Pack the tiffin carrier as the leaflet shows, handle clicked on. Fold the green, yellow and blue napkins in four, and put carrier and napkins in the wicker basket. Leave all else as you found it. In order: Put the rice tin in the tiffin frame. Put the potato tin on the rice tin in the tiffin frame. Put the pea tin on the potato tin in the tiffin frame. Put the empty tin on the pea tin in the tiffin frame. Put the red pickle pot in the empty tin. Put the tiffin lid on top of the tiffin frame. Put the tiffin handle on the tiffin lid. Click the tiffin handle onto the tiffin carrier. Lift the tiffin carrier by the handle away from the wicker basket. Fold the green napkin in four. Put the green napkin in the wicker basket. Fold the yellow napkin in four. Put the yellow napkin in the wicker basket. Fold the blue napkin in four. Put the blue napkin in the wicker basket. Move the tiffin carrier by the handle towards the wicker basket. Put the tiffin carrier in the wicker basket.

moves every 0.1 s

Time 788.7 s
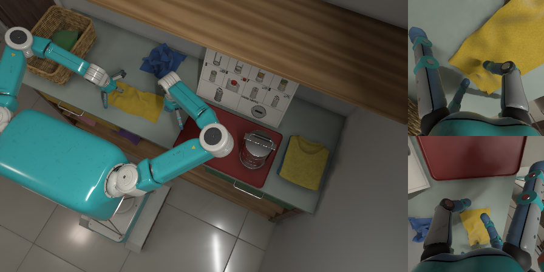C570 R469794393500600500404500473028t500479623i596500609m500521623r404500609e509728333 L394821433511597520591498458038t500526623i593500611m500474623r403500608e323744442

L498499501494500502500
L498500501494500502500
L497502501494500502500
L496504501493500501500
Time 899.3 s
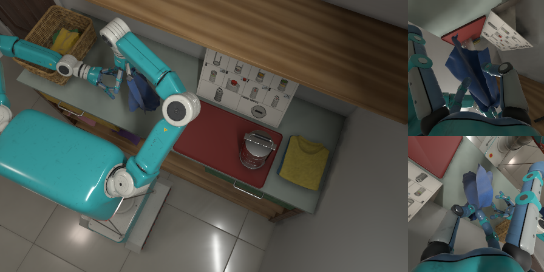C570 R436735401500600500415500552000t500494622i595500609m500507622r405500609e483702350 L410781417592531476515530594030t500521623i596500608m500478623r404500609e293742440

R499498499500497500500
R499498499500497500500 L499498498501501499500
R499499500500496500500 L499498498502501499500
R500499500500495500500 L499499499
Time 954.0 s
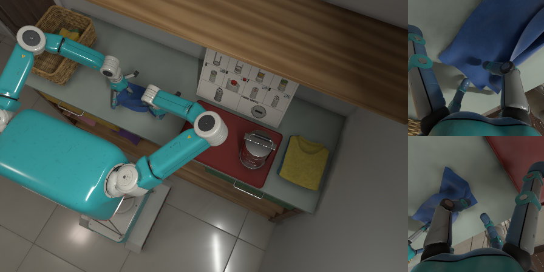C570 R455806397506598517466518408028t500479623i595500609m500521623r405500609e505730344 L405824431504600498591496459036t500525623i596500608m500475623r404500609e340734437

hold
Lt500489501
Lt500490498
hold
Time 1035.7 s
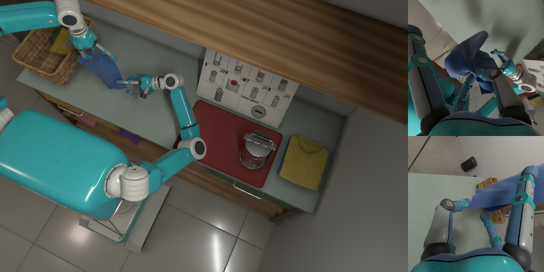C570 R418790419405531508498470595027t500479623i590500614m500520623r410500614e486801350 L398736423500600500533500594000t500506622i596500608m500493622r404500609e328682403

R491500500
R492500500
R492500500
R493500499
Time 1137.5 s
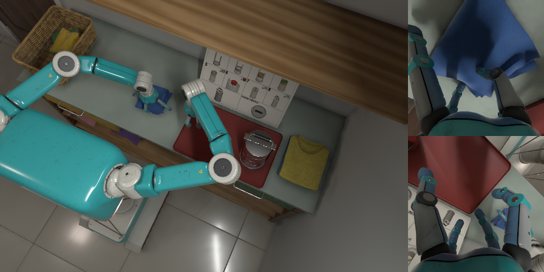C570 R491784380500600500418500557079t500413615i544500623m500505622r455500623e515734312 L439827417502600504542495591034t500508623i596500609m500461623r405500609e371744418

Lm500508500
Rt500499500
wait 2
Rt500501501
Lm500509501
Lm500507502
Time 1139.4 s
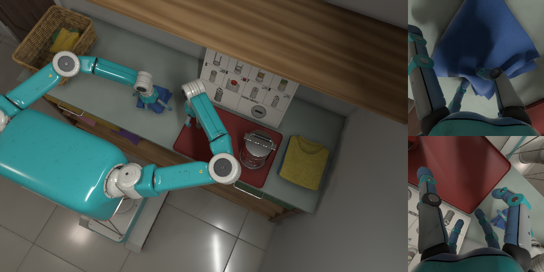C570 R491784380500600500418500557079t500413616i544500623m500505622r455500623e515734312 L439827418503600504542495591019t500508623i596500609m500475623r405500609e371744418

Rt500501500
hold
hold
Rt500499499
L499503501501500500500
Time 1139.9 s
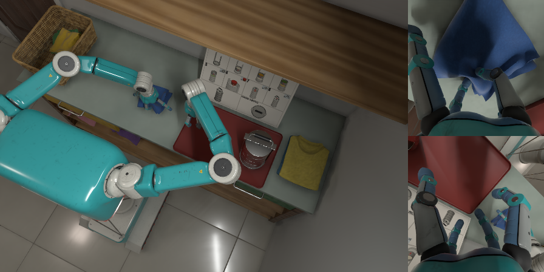C570 R491784380500600500418500557078t500413616i544500623m500505622r455500623e515734312 L439827418503600505542494591014t500508622i596500609m500480623r405500609e371744417

hold
Rt500499500 Lm500507501
hold
hold
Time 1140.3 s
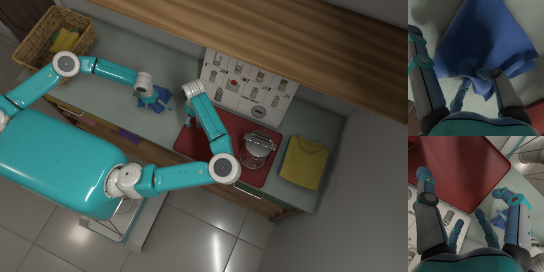C570 R491784380500600500418500557080t500412615i544500623m500505622r455500623e515734312 L439827418503600505542494591012t500508623i596500609m500482623r405500609e371744417

Rt500501501 L499503501m500504500
R500499500
hold
Rt500501500
hold
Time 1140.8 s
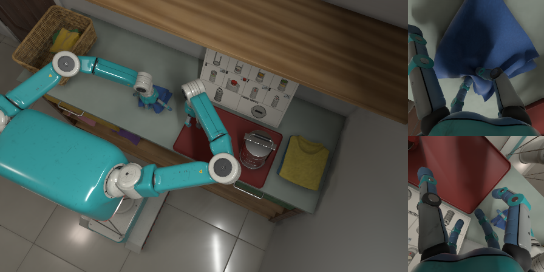C570 R491784380500600500418500557079t500413616i544500623m500505622r455500623e515734312 L439827418503600505542494591010t500508623i596500609m500485623r405500609e371744417

hold
Rt500499499
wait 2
Rt500499500 Lm500507500
hold
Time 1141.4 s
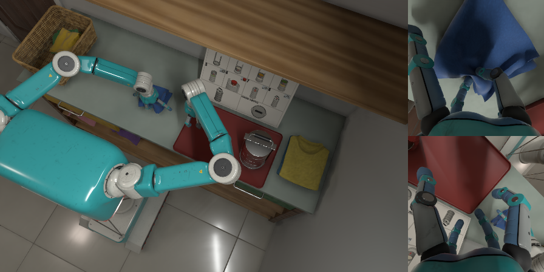C570 R491784380500600500418500557079t500412615i544500623m500505622r455500623e515734312 L439827418503600505542494591010t500508623i596500609m500485623r405500609e371744417

hold
Rt500501501
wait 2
Rt500501500
hold
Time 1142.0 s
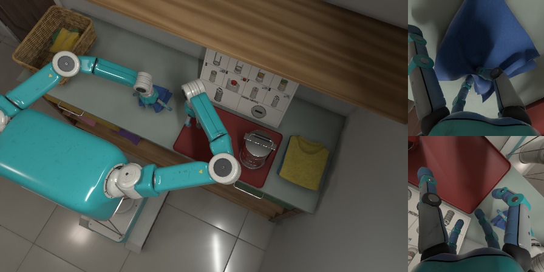C570 R491784380500600500418500557079t500413616i544500623m500505622r455500623e515734312 L439827417503600505542494591006t500509623i596500609m500489624r405500609e371744417

hold
Rt500499499 Lt500493497m500509496
hold
hold
Rt500499500
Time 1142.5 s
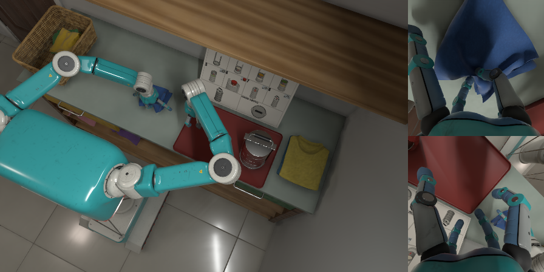C570 R491784380500600500418500557079t500413615i544500623m500505622r455500623e515734312 L439827418503600505542494591004t500507623i596500609m500489624r405500609e371744417

hold
hold
Rt500501501
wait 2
Rt500501500 L499501502
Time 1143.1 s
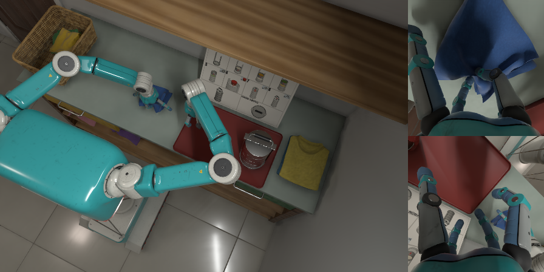C570 R491784380500600500418500557079t500413616i544500623m500505622r455500623e515734312 L439827418503600506542494591004t500507623i596500609m500489624r405500609e371744417

L500499502
L500496501
Rt500499499 L500493500499500500500
L500489500
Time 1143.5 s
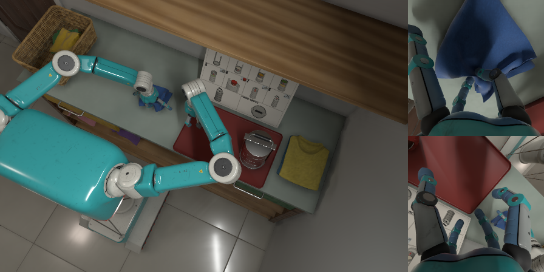C570 R491784380500600500418500557078t500413616i544500623m500505622r455500623e515734312 L439826418503600505542494591003t500506622i596500609m500490624r405500609e371743418

L501488501499500501500
Rt500499500 L501488501
L501489501499500500500
L500489502499500500500
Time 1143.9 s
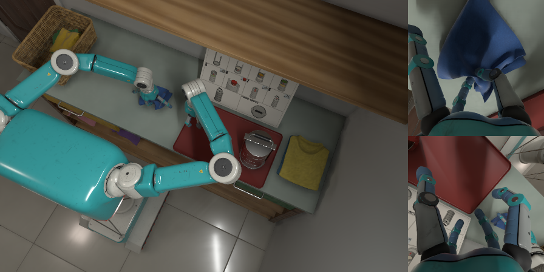C570 R491784380500600500418500557080t500412615i544500623m500505622r455500623e515734312 L439822419502600504542496591003t500506622i596500609m500490624r405500609e371741418

Rt500501501 L500489503499500501500
L501488503
L501488502499500500500
Rt500501500 L500489502499500500500
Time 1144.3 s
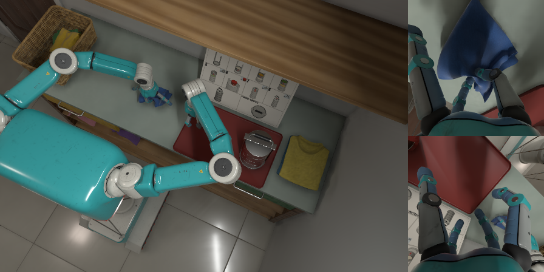C570 R491784380500600500418500557079t500413616i544500623m500505622r455500623e515734312 L440817420501600502542498591003t500506622i596500609m500490624r405500609e371740418

L500489502499500501500
L501489502499500501500
Rt500499499 L501489502
L500490502499500500500
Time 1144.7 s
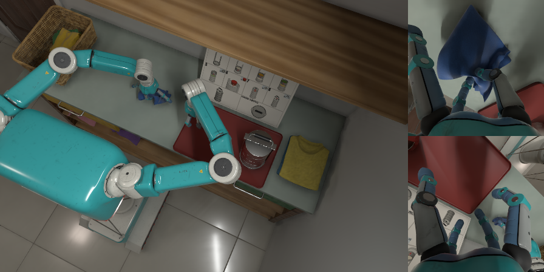C570 R491784380500600500418500557078t500413616i544500623m500505622r455500623e515734312 L440813421500600501542499591003t500506622i596500609m500490624r405500609e371739418

L500491502
Rt500499500 L500493501
L500495500
hold
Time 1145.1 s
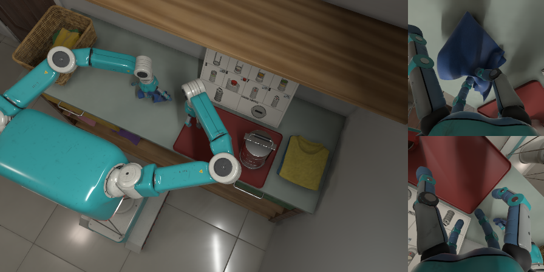C570 R491784380500600500418500557080t500412615i544500623m500505622r455500623e515734312 L440810422500600500542500591003t500506622i596500609m500490624r405500609e370738418

Rt500501501
hold
hold
Rt500501500 L500494500
L500490501
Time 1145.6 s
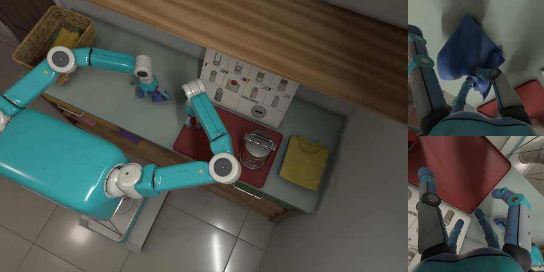C570 R491784380500600500418500557078t500413616i544500623m500505622r455500623e515734312 L440809422500600500542500591003t500506622i596500609m500490624r405500609e370737418

L499484503501501500500
Rt500499499 L498481504
L497478504501502499500
L496477505502504499500
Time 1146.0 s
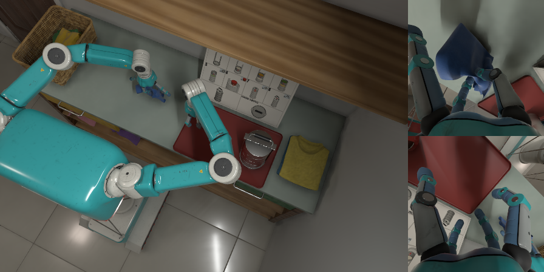C570 R491784380500600500418500557079t500413615i544500623m500505622r455500623e515734312 L439801424501600502545498590003t500506622i596500609m500490624r405500609e369733418

Rt500499500 L493478506502505500500
L492479506502505500500
L491480506502506500500
Rt500501501 L489481507502508500500
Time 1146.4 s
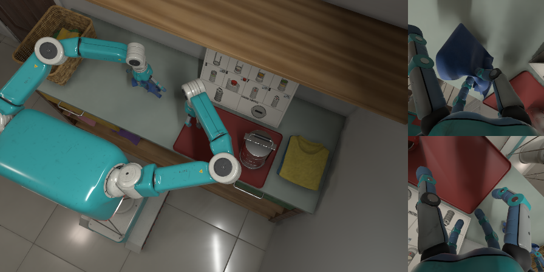C570 R491784380500600500418500557080t500412615i544500623m500505622r455500623e515734312 L436793427502600505552495585003t500506622i596500609m500490624r405500609e365727420

L487482506502509500500
L485483506502510500500
Rt500501500 L484484507502510500500
L484484507502510500500
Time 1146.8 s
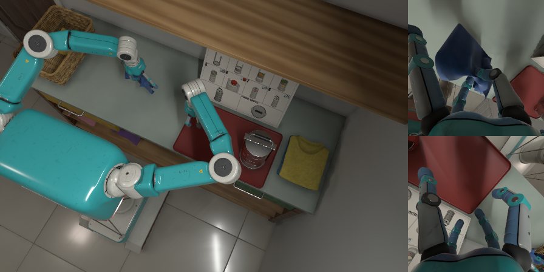C570 R491784380500600500418500557078t500413616i544500623m500505622r455500623e515734312 L430786431503600507564493576003t500506622i596500609m500490624r405500609e358722423

L485484507502511501500
Rt500499499 L484484507502511501500
L484484507502510500500
L484484507502510500500
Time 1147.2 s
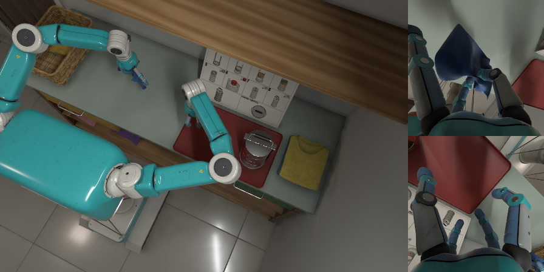C570 R491784380500600500418500557079t500413615i544500623m500505622r455500623e515734312 L423780434504599510576491565003t500506622i596500609m500490624r405500609e350717426

Rt500499500 L484485507502511500500
L484486507502511501500
L484488507502511501500
Rt500501501 L484489506502511501500
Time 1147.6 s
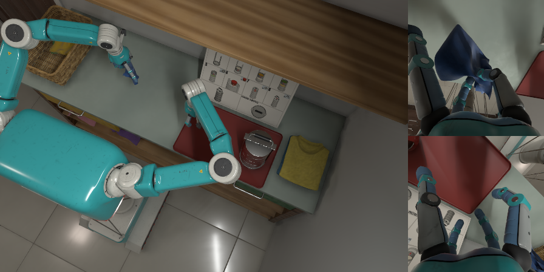C570 R491784380500600500418500557080t500412615i544500623m500505622r455500623e515734312 L416774438505599513585490551002t500506622i596500609m500490624r405500609e343714428

L483490506502510501500
L483491507502510501500
Rt500501500 L484493507501511501500
L484494507501511501500
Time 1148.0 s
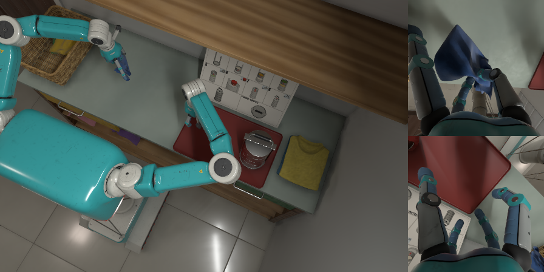C570 R491784380500600500418500557078t500413616i544500623m500505622r455500623e515734312 L409772441505599514593490536002t500506622i596500609m500490624r405500609e335713430

L483495507502510502500
Rt500499499 L483495507502510502500
L484495507502511501500
L483495507502511501500
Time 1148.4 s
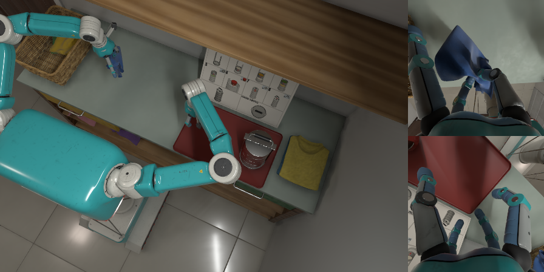C570 R491784380500600500418500557079t500413615i544500623m500505622r455500623e515734312 L402770445506598516597491521002t500506622i596500609m500490624r405500609e328712432

Rt500499500 L483495506502510502500e484497500
L484496506502510502500e484498500
L484495506502511501500e483499501
Rt500501501 L483495507502511501500e483499501
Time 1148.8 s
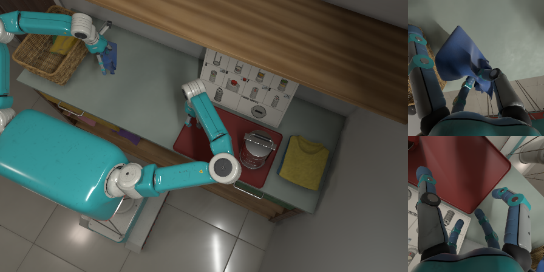C570 R491784380500600500418500557080t500412615i544500623m500505622r455500623e515734312 L395768448507598518600492504002t500506622i596500609m500490624r405500609e321711432

L483495507502510502500
L484495507502510502500
Rt500501500 L484495507502511501500
L483496507502511501500
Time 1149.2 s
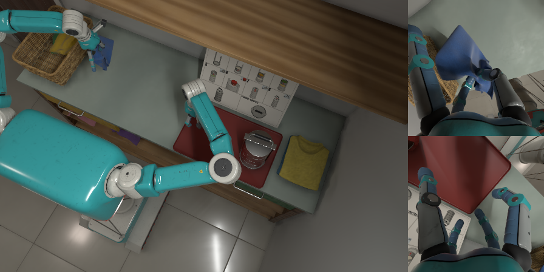C570 R491784380500600500418500557078t500413616i544500623m500505622r455500623e515734312 L388767452508598520599495488002t500506622i596500609m500490624r405500609e313712433

L483496506502510502500
Rt500499499 L483495506502510502500
L483495507501511502500
L483495507501511502500
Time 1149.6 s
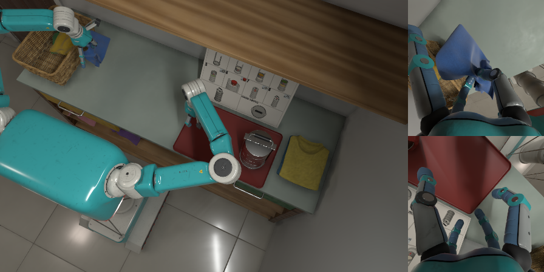C570 R491784380500600500418500557079t500413615i544500623m500505622r455500623e515734312 L381766455508597521596498472002t500506622i596500609m500490624r405500609e306712433

Rt500499500 L484495507502510501500
L484495507502510501500
L483496507502511502500
Rt500501501 L483497507502511502500
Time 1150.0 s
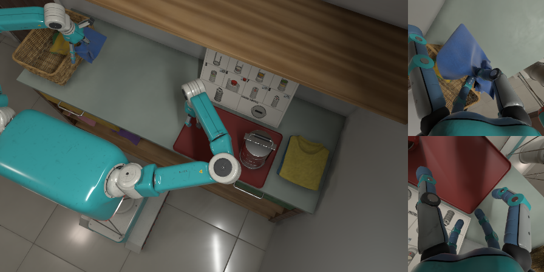C570 R491784380500600500418500557080t500412615i544500623m500505622r455500623e515734312 L374764459509597523590501457002t500506622i596500609m500490624r405500609e299714432

L483497507502510502500
L483497507502510502500
Rt500501500 L484497507502510502500
L484497507502510502500
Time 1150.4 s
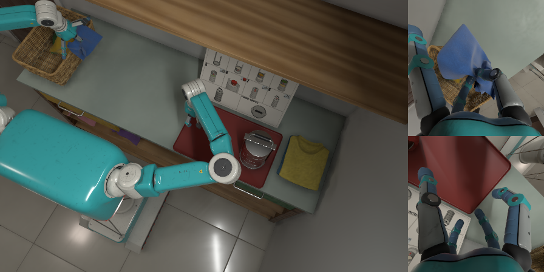C570 R491784380500600500418500557078t500413616i544500623m500505622r455500623e515734312 L367764462510596525583505444002t500506622i596500609m500490624r405500609e292715431

L483498507502511502500e486500495
Rt500499499 L483498507502511502500
L484498507503510502500
L483499508503510503500
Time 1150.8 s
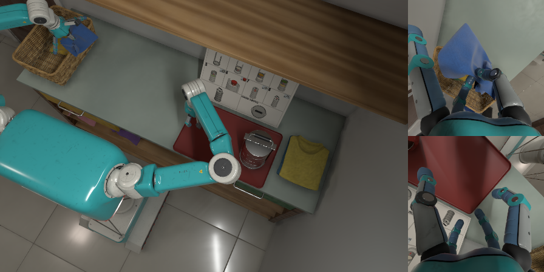C570 R491784380500600500418500557079t500413615i544500623m500505622r455500623e515734312 L360763466511596527573510432002t500506622i596500609m500490623r405500609e286716429

Rt500499500 L483499508502510503500
L483499507502510503500
L483498507502510503500
Rt500501501 L484498507502510502500
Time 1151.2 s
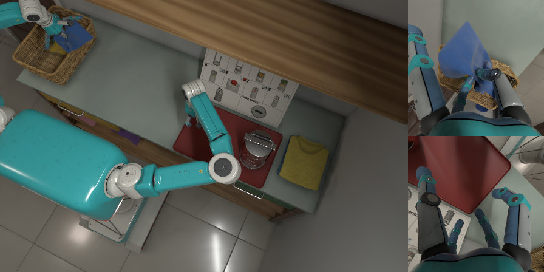C570 R491784380500600500418500557080t500412615i544500623m500505622r455500623e515734312 L353763470511595528561516422002t500506622i596500609m500491623r405500609e281718428

L484499508502510502500
L483499508503511503500
Rt500501500 L483498508503511503500
L483498507502510502500
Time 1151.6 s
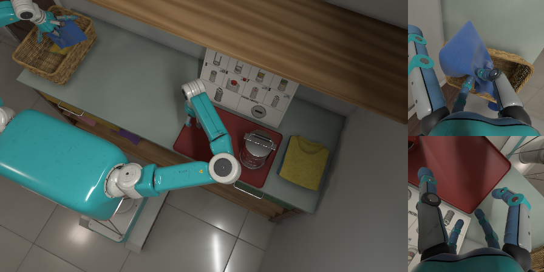C570 R491784380500600500418500557078t500413616i544500623m500505622r455500623e515734312 L346763473512595529547521414002t500506622i596500609m500491623r405500609e276719426

L484499507502510502500
Rt500499499 L484499507502510502500
L484499508502510503500
L483499508502510503500
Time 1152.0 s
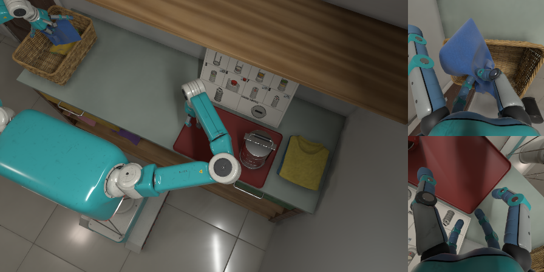C570 R491784380500600500418500557079t500413615i544500623m500505622r455500623e515734312 L339764477513594530532525409002t500506622i596500609m500491623r405500609e271721423

Rt500499500 L484499509503510503500
L485499509503510502500
L485500510502510503500
Rt500501501 L485501510502510503500
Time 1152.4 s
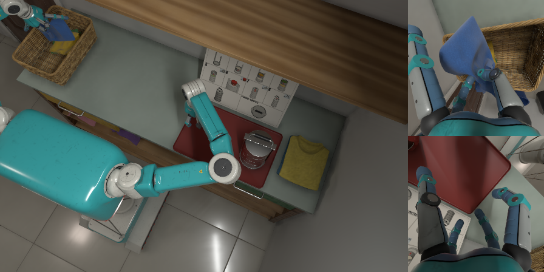C570 R491784380500600500418500557080t500412615i544500623m500505622r455500623e515734312 L332764482514594532517529406002t500506622i596500609m500491623r405500609e268723422

L487502511503510503500
L488502510503510503500
Rt500501500 L492501506
hold
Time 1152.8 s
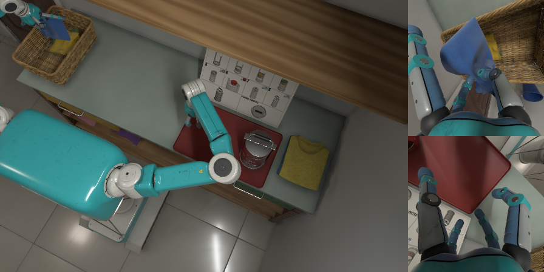C570 R491784380500600500418500557078t500413616i544500623m500505622r455500623e515734312 L328765486514593533505532406002t500506622i596500609m500491623r405500609e266724421

L499498500500500500500
Rt500499499 L500498499
hold
L497499502501502501500
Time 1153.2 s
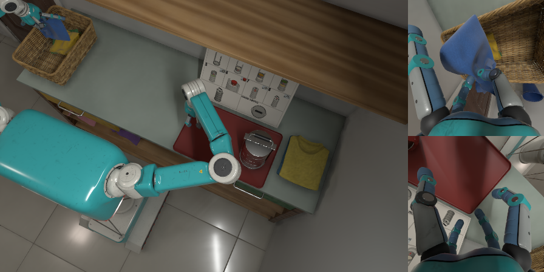C570 R491784380500600500418500557079t500413615i544500623m500505622r455500623e515734312 L328765486514593533505532406002t500506622i596500609m500491623r405500609e266724421

Rt500499500 L492501507502507502500e499498498
L488503511502510502500
L487502512502510503500
Rt500501501 L488503511502509503500
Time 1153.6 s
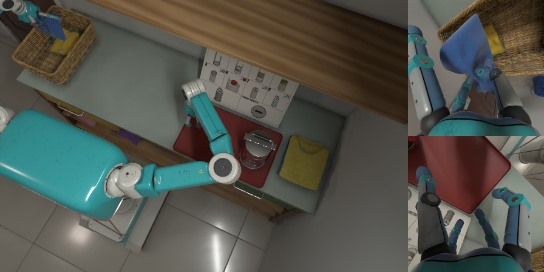C570 R491784380500600500418500557080t500412615i544500623m500505622r455500623e515734312 L323767491515593533491535407002t500506622i596500609m500491623r405500609e266724421

L491502510502508502500
L492501508502506502500
Rt500501500 L494500505501504502500
L497500502501503501500
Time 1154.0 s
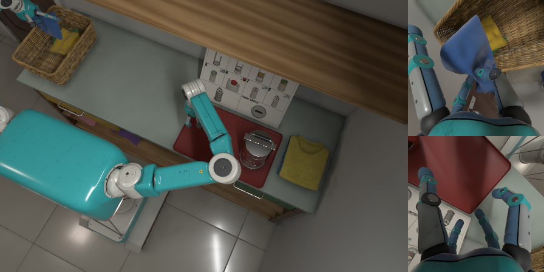C570 R491784380500600500418500557078t500413616i544500623m500505622r455500623e515734312 L321768494515593534482537409002t500506622i596500609m500491623r405500609e266725421

L499499501
Rt500499499
hold
hold
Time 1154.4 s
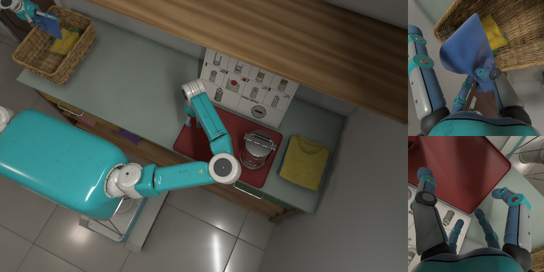C570 R491784380500600500418500557079t500413615i544500623m500505622r455500623e515734312 L321768494516593534481537409002t500506622i596500609m500491623r405500609e265725421

Rt500499500
hold
hold
Rt500501501
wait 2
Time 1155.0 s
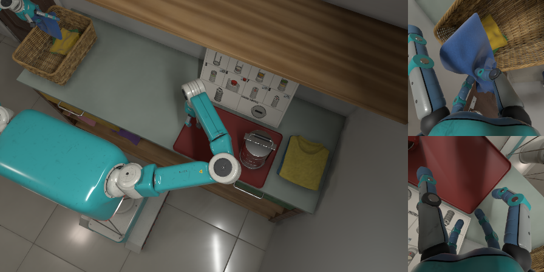C570 R491784380500600500418500557079t500413616i544500623m500505622r455500623e515734312 L321768494516593534481537409002t500506622i596500609m500491623r405500609e265725421

Rt500501500 Lr497500497
Lr505500504
Lr506500505
Rt500499499 Lr505500504
hold
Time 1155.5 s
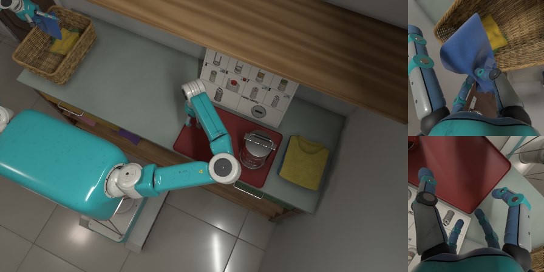C570 R491784380500600500418500557078t500413616i544500623m500505622r455500623e515734312 L321768494516593535481537409002t500506622i596500609m500491623r411500615e265725421

hold
Rt500499500
hold
hold
